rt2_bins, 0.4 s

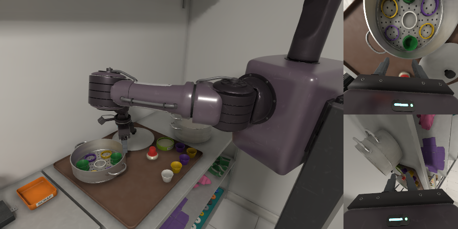R 358 -280 151, 62 58 -53, -71 12 -70, 28. L 537 311 120, 0 0 -100, 96 -28 0, 63. Base. Camera -195 572 676, 73 -51 -45, -55 -83 6

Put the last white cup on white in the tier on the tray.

0 128 128 128 128 128 128 191 55 76 114 129 128 113 108 128 128 128
